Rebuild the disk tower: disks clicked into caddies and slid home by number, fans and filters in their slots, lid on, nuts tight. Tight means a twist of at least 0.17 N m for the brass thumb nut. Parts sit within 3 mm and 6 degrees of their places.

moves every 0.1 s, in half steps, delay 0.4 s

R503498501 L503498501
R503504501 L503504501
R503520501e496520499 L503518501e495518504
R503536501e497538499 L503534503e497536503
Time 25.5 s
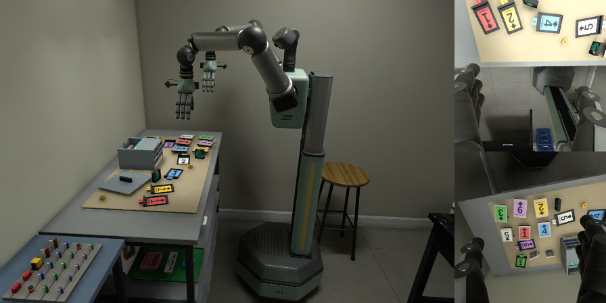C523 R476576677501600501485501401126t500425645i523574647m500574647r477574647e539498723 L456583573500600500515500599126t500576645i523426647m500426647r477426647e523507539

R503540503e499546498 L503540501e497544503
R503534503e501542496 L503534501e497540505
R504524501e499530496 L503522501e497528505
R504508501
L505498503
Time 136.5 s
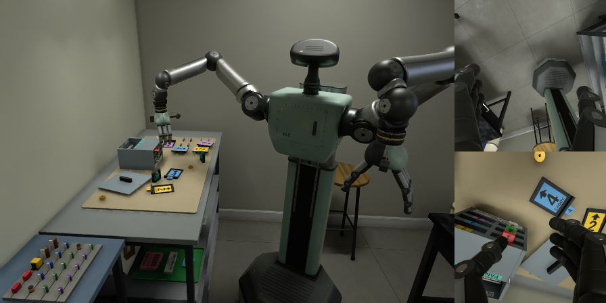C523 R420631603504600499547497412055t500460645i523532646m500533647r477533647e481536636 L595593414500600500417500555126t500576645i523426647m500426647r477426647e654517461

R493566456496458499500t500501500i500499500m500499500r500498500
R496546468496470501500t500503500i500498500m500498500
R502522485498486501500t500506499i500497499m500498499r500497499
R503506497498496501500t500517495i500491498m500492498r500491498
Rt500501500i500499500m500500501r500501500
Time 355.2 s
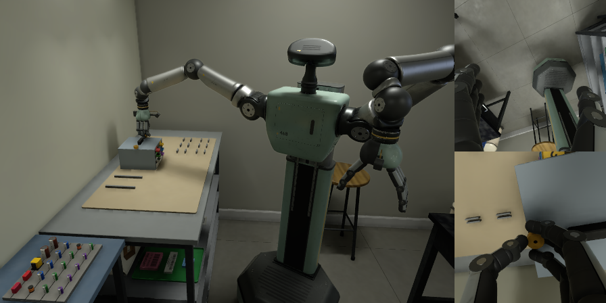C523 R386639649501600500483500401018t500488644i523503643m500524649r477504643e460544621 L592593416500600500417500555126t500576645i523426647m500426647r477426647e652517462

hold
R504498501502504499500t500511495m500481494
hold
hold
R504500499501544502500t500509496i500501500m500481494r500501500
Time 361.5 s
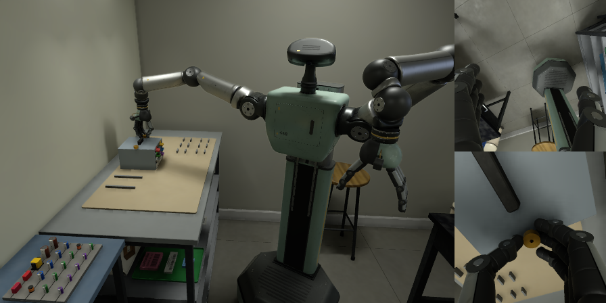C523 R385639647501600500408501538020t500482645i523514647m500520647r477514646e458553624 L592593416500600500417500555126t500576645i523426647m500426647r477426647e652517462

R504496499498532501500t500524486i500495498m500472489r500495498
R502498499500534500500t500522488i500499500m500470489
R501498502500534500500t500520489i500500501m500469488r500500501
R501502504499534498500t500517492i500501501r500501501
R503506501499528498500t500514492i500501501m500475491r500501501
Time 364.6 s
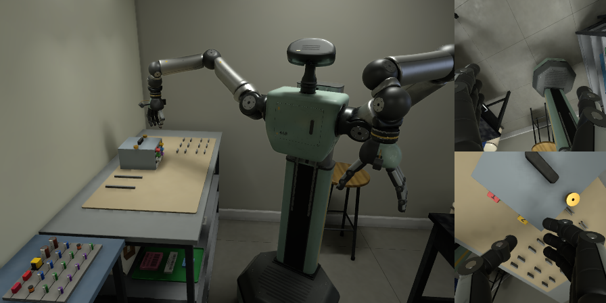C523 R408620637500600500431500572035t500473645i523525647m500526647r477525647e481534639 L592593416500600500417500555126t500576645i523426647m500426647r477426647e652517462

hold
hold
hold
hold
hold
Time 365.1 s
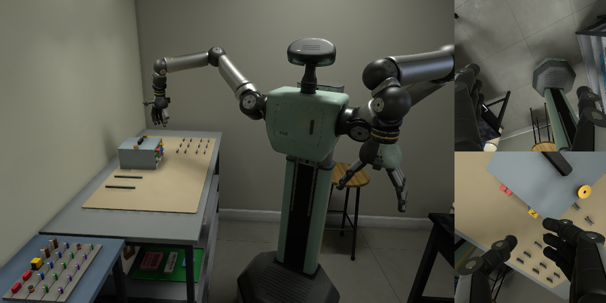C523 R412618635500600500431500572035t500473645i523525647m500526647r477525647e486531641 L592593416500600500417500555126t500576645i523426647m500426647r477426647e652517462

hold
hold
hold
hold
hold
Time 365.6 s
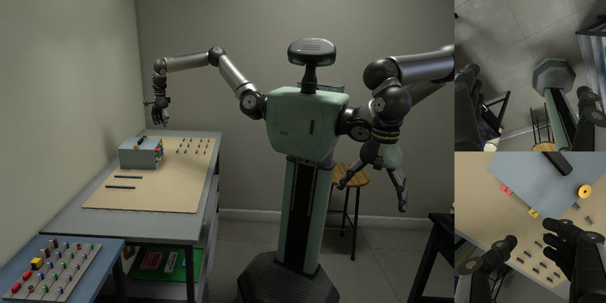C523 R412618635500600500431500572035t500473645i523525647m500526647r477525647e486531641 L592593416500600500417500555126t500576645i523426647m500426647r477426647e652517462

hold
hold
hold
hold
hold
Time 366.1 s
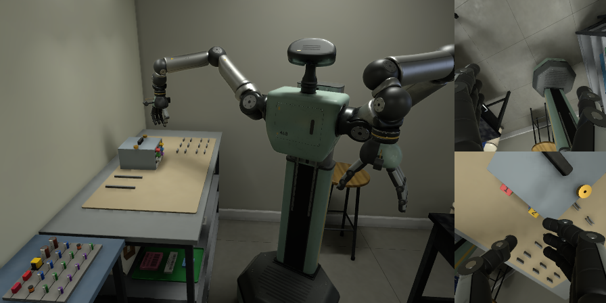C523 R412618635500600500431500572035t500473645i523525647m500526647r477525647e486531641 L592593416500600500417500555126t500576645i523426647m500426647r477426647e652517462

hold
hold
hold
hold
hold
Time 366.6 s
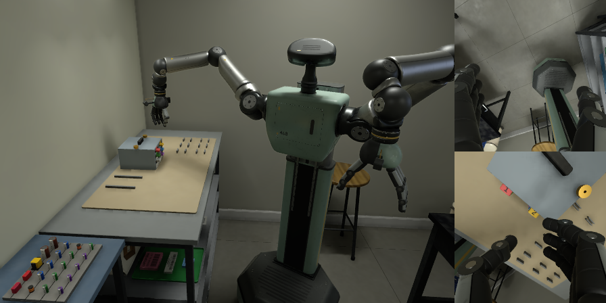C523 R412618635500600500431500572035t500473645i523525647m500526647r477525647e486531641 L592593416500600500417500555126t500576645i523426647m500426647r477426647e652517462

done
